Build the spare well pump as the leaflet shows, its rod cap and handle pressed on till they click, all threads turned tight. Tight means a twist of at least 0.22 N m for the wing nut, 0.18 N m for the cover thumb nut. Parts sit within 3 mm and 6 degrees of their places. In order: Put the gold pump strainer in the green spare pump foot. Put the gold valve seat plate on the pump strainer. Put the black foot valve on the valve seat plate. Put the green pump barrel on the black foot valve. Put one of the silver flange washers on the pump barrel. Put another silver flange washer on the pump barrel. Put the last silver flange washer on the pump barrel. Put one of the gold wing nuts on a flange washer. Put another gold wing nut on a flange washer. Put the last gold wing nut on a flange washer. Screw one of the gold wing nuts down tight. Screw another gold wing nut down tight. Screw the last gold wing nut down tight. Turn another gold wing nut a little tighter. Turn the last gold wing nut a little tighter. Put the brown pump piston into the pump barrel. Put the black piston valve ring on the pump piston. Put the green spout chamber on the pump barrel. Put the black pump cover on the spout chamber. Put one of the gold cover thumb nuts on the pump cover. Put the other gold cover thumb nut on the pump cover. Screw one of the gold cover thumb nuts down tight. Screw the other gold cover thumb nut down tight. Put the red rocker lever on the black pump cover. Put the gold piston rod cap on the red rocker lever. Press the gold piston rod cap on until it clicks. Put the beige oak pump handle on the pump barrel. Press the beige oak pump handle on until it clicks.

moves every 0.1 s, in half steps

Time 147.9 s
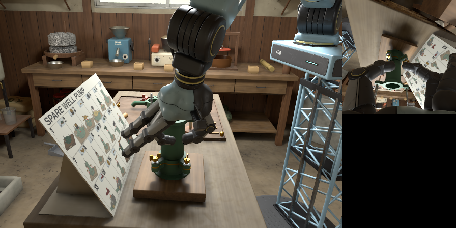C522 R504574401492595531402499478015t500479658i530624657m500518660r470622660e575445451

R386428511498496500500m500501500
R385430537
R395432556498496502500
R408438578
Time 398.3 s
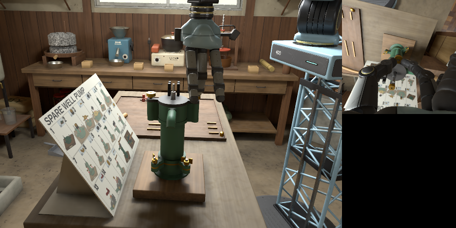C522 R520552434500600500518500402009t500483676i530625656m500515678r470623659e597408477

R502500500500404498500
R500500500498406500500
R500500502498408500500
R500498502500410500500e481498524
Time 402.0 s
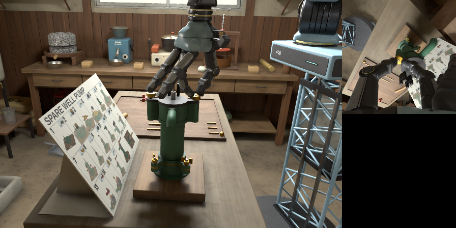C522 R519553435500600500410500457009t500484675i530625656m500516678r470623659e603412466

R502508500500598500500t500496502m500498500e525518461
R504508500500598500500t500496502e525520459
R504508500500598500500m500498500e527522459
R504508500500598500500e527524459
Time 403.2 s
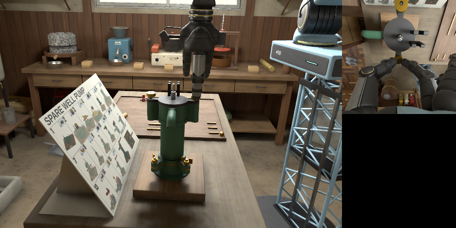C522 R520553435500600500516500599010t500482676i530625656m500515678r470623659e621428441

R502508498502590500500t500498501
R502508498502574500500m500498500
R500508498500538500500
R500508500
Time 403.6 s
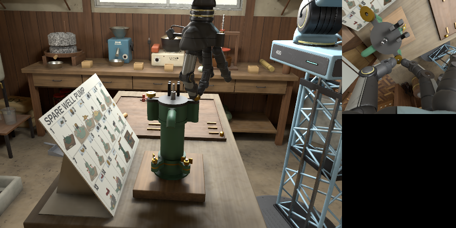C522 R520553435500600500562500579010t500482676i530625656m500515678r470623659e624433436

Rt500499500
hold
R500504500
R500498500
R500494500500484500500t500500501m500499500
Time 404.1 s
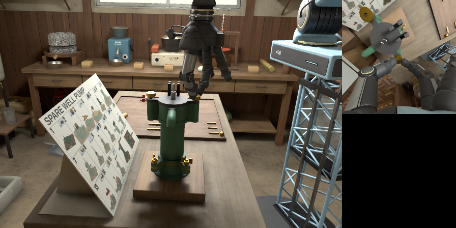C522 R520553435500600500562500579010t500481676i530625656m500514678r470623659e624433436

R500492500500446500500
R498492502500418498500t500501500m500501500e482468530
R498494502500408498500
R498498500500408500500t500501499
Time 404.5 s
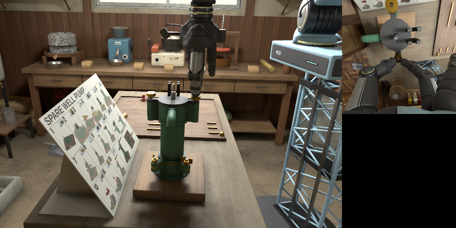C522 R520552435500600500513500599009t500482677i530625656m500514678r470623659e621427442

R500498500500408500500m500501500
R500500502500408500500e478470536
R498500500500408500500
R500500498500408498500
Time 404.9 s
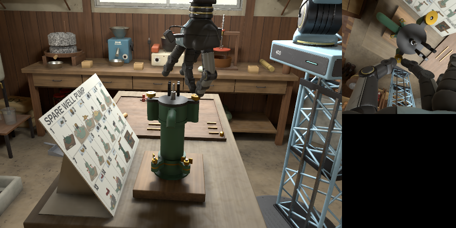C522 R520552435500600500446500584009t500482676i530625656m500515678r470623659e615420450

R500498500500408500500e476476537
R500500502500406500500
R500500500500406498500
R500500498498404498500e474480537
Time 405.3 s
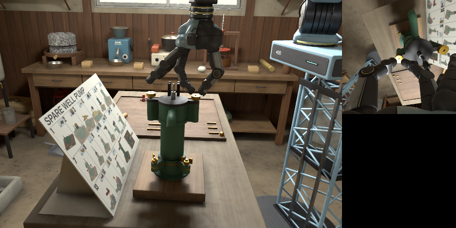C522 R520552435500600501404500527009t500482676i530625656m500515678r470623659e610415459

R500500500498404500500
R502500500500404500500
R500498500500404500500
R500500500500404498500
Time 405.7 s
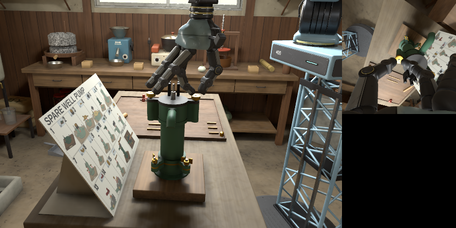C522 R520552434499600500411500455009t500482676i530625656m500515678r470623659e604411467

R500500500500404498500e476490529
R500500500500404500500
R502500498498404500500
R502500500498406498500
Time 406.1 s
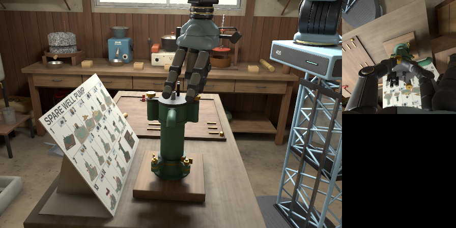C522 R520552434500600500464500407009t500482676i530625656m500515678r470623659e599409475

R500500502500406498500e479496528
R500500500500404500500
R502500500500404500500
R500498502500406500500
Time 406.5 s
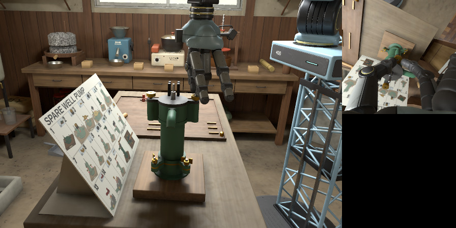C522 R520552434500600500535500407009t500482676i530625656m500515678r470623658e594407481

R500498502500408500500e479496526
R502500500500408498500
R502502500500408498500
R500500502498408500500e479500526
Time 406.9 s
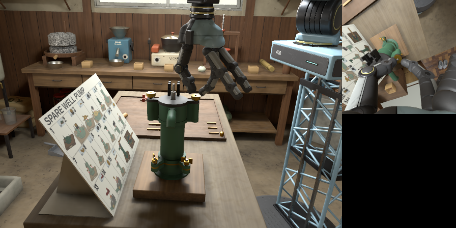C522 R520552434500600501588500452009t500482676i530625656m500515678r470623658e589407487

R500500502498408500500
R502500500500408500500
R500502502500408500500
R498504502500408498500e477504524
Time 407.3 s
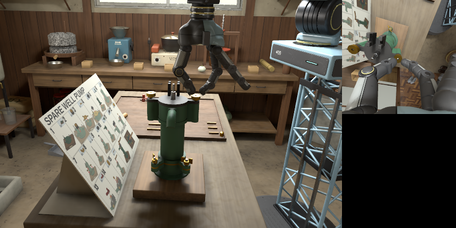C522 R520552435500600500598500521009t500482676i530625656m500515678r470623658e584407494

R500504502500426498500
R500502498498464500500
hold
R500500502500500500500
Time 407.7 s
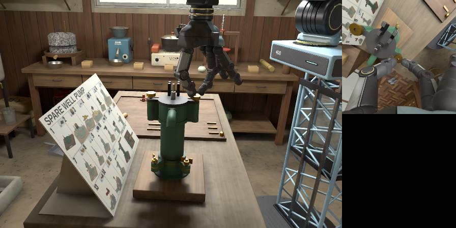C522 R520553435500600500585500552009t500482676i530625656m500515678r470623658e581408496

hold
R500504500
R500510500
R500512502500514500500e487506507
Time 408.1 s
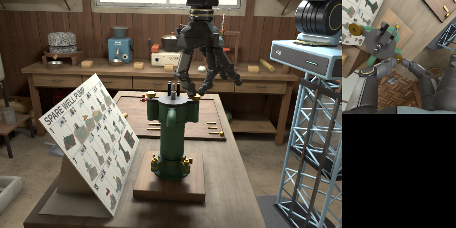C522 R520553435500600500585500552009t500483675i530625656m500515678r470623658e581408496

R502510502500542500500e494504501
R502508500500562500500t500500501
R502508500502572500500
R502508502502584498500
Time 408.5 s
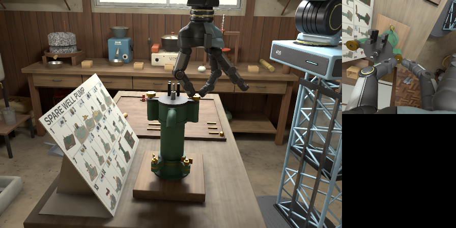C522 R520553434499600500599501514009t500483675i530625656m500515678r470623658e582408494

R502508502500594498500
R502510502500598498500
R502508502502598498500t500499501e522504462
R504508502502598498500m500499501e525504461
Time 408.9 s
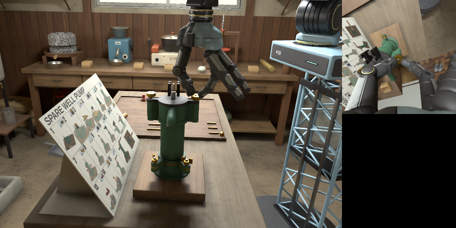C522 R520553434500600500584500446009t500483676i530625656m500516678r470623658e587408488

R504510502500598500500e522504464
R504510502500598500500
R504510502500598498500m500499500
R502508500500598498500t500499501
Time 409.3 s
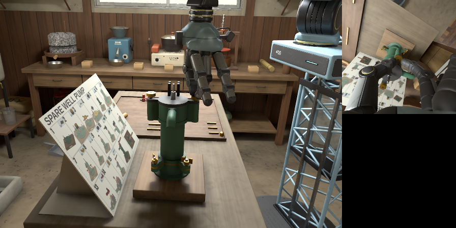C522 R520553434499600499526500403009t500483676i530625656m500515679r470623658e592408481

R502508500500598498500
R504510500502598498500e525510461
R504512500502598500500e527512459
R504514500500598500500e525514461
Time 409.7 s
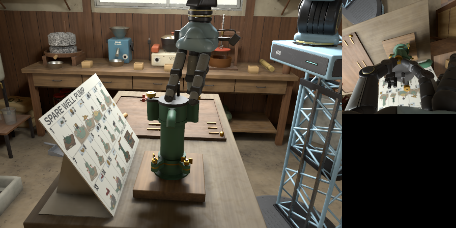C522 R519553434500600500454500411009t500483676i530625656m500515678r470623658e597409474

R502516502500598500500
R502518502500598500500
R502520502500598500500m500499499
R502520502500598500500
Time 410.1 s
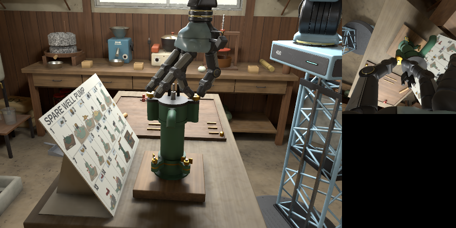C522 R519554435499600499406499465009t500483676i530625656m500516678r470623658e602412467

R502520502502598500500t500498501m500498500e524524450
R502520502502598500500e526526449
R502518502500600500500m500497500e526528453
R502518502500600500500
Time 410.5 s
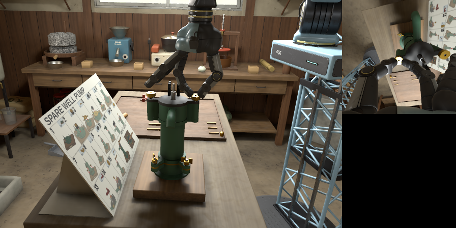C522 R519554435500600499407500537010t500483675i530625656m500516678r470623658e608415459

R502518502502598500500
R502518498502598500500t500498502m500496500
R500518498502596500500
R496518498502594502500m500495500e526538451
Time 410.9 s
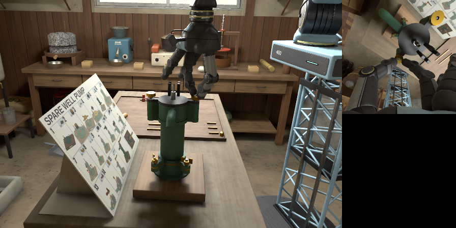C522 R520554435500600500456501590011t500483675i530625656m500517679r470623658e614420451

R496518498502594502500e528542449
R500518500502596500500m500494499e526544451
R502518500502596500500m500492498e524544452
R498516502502594500500t500502500e521544454
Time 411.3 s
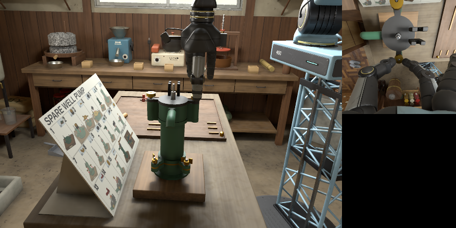C522 R521554435500600499524501597015t500480677i530625656m500518680r470623658e620427442

R496516504502588500500m500491497e519544458
R498514502502556500500t500505499
Rt500508498m500490496
Rt500509498m500488496
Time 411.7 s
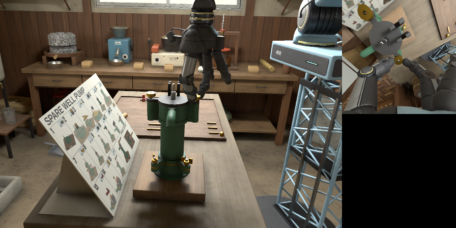C522 R520555435500600500562500579020t500476678i530625656m500519680r470623658e623433437

Rt500510497
Rt500509497m500489496
R500498504t500506496m500493495
R500490504500496500500t500502496m500497495
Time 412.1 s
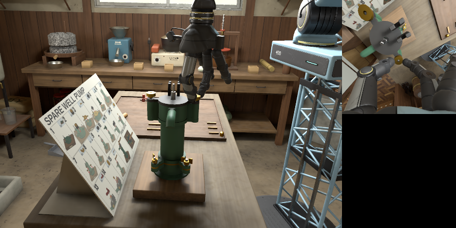C522 R520555435500600500561500579019t500476677i530625656m500519678r470623658e623432437

R500488504500468500500t500498496m500501496
R498490502500436500500t500497497m500504498
R498496502500418498500t500494500m500508502e478470530
R498502500500412498500t500495502m500507503
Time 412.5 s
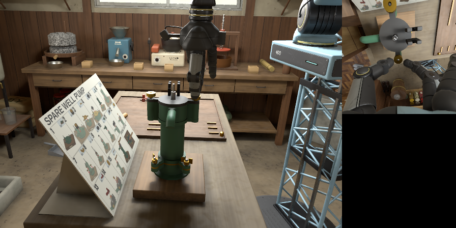C522 R520553435500600500525500597024t500474674i530625656m500522675r470623658e620427442

R500510500500410500500m500505503
R500514500500414500500
R500514502500444500500
R500512500500480500500
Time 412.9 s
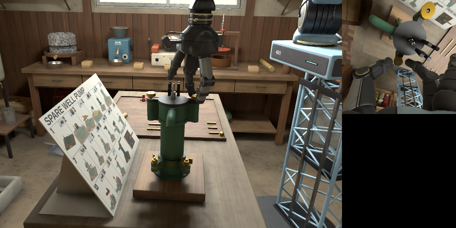C522 R520556435500600500466500594032t500471676i530625656m500527678r470623658e615422449

R502510498
R500506500
hold
hold
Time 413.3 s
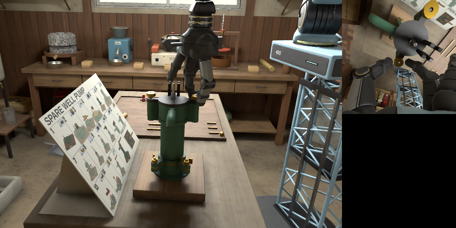C522 R520557435500600500466500594032t500471676i530625656m500527678r470623658e614422448

hold
R498500502t500503500m500497500r500502498
R496502504t500505500m500495500
Rt500505500m500495500e500506496
R500502502500502500500t500505500m500495500r500502498
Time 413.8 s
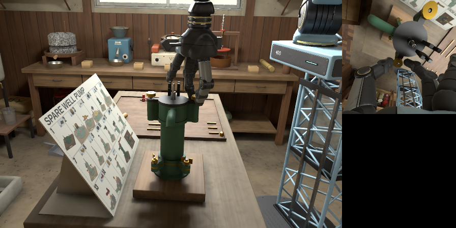C522 R519557435500600500466500594025t500474676i530625656m500522678r470623659e614423448

R500500502500514500500t500499500m500495500
R500500502500530500500t500499500m500495500
R500500502500544500500m500494500
R500500500500552500500t500503499m500498499
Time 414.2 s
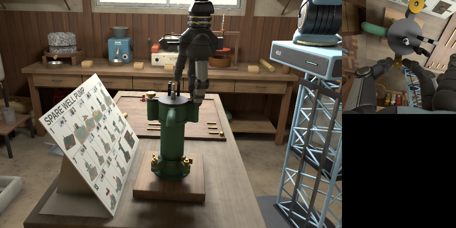C522 R519557436500600500491500600023t500472676i530625656m500518679r470622660e615425446

R502502500500554500500t500510497i500496503m500490495r500501499e517522474
R502500500500554502500t500516495i500493506m500480491r500497502
R502500500500552502500t500519493i500493506m500474488r500493505
R500500500500546500500i500492506r500493506
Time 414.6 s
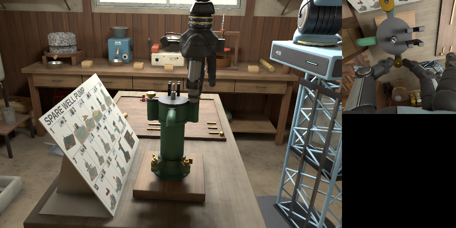C522 R520558435500600500531500595016t500477675i530618662m500515677r470613667e619429441

R500500500500534500500i500492506r500495503
R500498500500522500500t500516494i500492506r500498502
R500498500500510500500i500492505m500477490r500496502
Ri500492505r500493504
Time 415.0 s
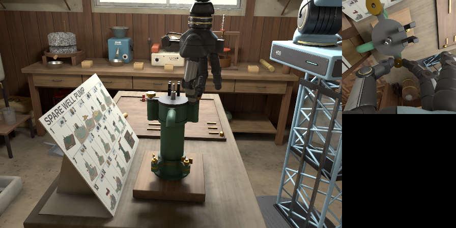C522 R520558435500600500544500590013t500478675i530608669m500514677r470608670e620431439

Ri500492505r500493504
Ri500492505m500477489r500493504
R500500502500504500500i500492504r500494503
R500500502500526500500
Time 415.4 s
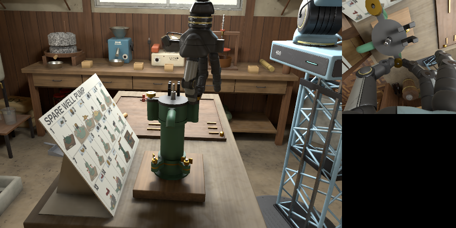C522 R520558435500600500547500588013t500478675i530598675m500514677r470599674e620431439

R500500500500544500500e512520479
R500500500500532500500t500516494i500497501m500477489r500497501
R500504500500512500500
Rr500497501
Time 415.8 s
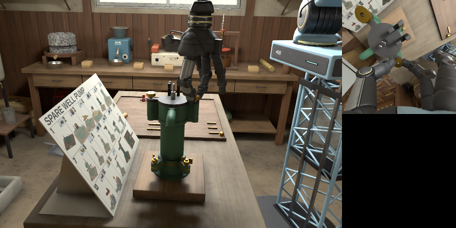C522 R520557435500600500563500578012t500479675i530595676m500514676r470596676e622434436

hold
Rt500511496m500482493
Rt500504499m500493498r500501500
Rt500501500m500499500
Rt500500499m500500499
Rt500500499
Rm500499499
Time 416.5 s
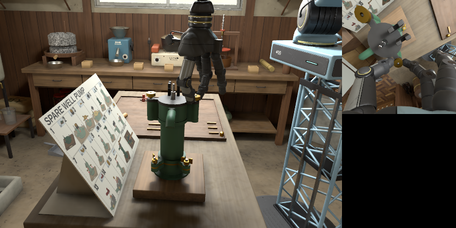C522 R520557435500600500563500578019t500475675i530595676m500517677r470596676e622434436

Rt500499500m500501500
Rt500496500i500510495m500506500r500509495
Rt500495500i500519489m500508500r500517490
Rt500495500i500520488r500521486
R500500500500496500500t500498501i500518488m500503501r500516489
